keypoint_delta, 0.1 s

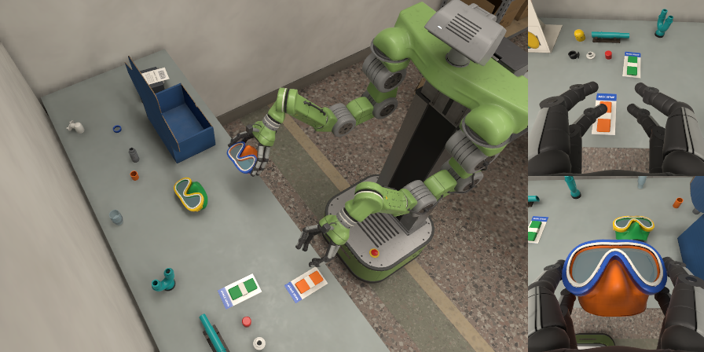R -54 1193 840, -55 75 -36, -55 0 83, 126, tips 19 -74 145, 18 70 147, -18 53 148, -18 -64 149. L 148 1198 490, -62 67 -40, -54 0 84, 50, tips 18 33 147, 18 -32 147, -18 -21 148, -18 26 150. Base. Camera 1378, 1 84 54, 100 -1 0

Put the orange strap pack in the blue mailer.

R500500500498500504503500497t500503501i500498500m500488500r500512502 L502514497503499496498499503t500501500i500499500m500487499r500508497 B500500500
